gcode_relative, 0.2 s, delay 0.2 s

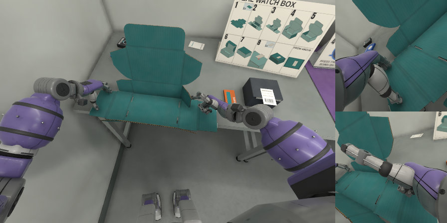R 368 -141 899, -2 79 -61, 99 -7 -13, 42, tips 123 19 41, 29 112 121, 5 40 64, -10 37 59. L 495 251 867, 2 0 -100, -90 43 -2, 86, tips 15 3 125, 21 -98 126, 4 -97 125, -12 -98 121. Base. Head -6 60. Camera 101 -8 1389, 50 -5 -87, -10 -99 0

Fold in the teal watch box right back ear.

T1 G91 G1 X0.2 Y9.5 Z-0.1 A-0.3 B-0.5 C-0.7 S41.0
T2 G91 G1 X0.0 Y0.0 Z0.0 A0.0 B0.0 C0.0 S70.8
T2 M100 (thumb) -0.2 1.7 -0.3
